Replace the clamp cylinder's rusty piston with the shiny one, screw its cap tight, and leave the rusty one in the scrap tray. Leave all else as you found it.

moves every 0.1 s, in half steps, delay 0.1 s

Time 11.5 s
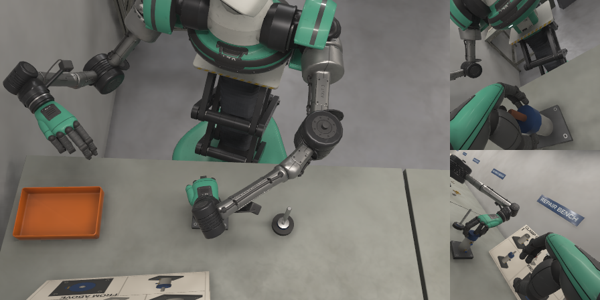C563 R415733370540582458557442441034t515523624i523571625m507572625r490540566l478539560e405768452 L487766349500600500514500401056t515489624i524417625m506418625r490460566l479461559e551724375

Lt500501500
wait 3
L500498503
hold
L500498500
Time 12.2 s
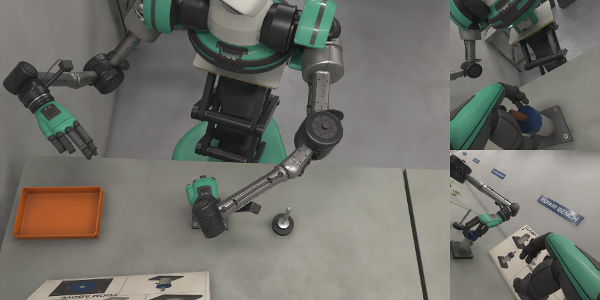C563 R415733370540582458557442441034t515523624i523571625m507572625r490540566l478539560e405768452 L487766349500600500515500401058t515490624i524416625m506417625r490460567l479461560e551724375

hold
hold
L500500500500498500500t500495500i500505500m500505500
hold
L501500501500498500500t500495500i500505500m500505500
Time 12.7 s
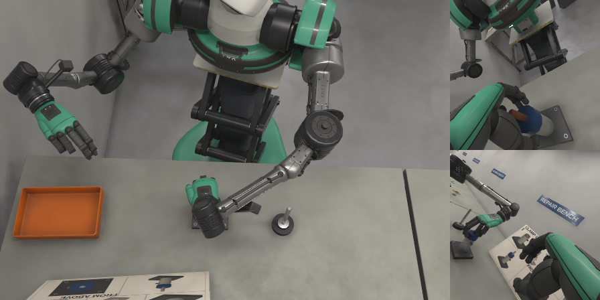C563 R415733370540582458557442441034t515523624i523571625m507572625r490540566l478539560e405768452 L487766349500600500515500401053t515488624i524419625m506419625r490460567l479461560e551724375

L501498501500498500500t500496500i500505500m500505500
L500498500500496500500t500496500i500505500m500505500
L500498500500494500500t500496500i500505500m500501500
L500500500500482500500t500499500i500501500m500501499
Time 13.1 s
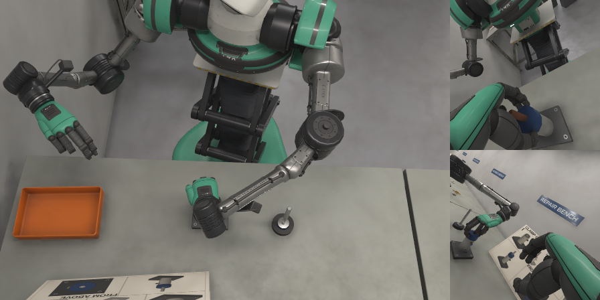C563 R415733370540582458557442441034t515523624i523571625m507572625r490540566l478539560e405768452 L487766349500600500517500402045t515484624i524424626m506423626r490460567l479461560e552724375

L500500500500470500500t501483497i499508499m500510497r500500498l500500499
L500498500500462500500t503466490i498516496m500518494r500500497l500500497
L500498500501462501500t506455483i497523494m499523492
L500498500501462501500r500500497l501500497e542500501
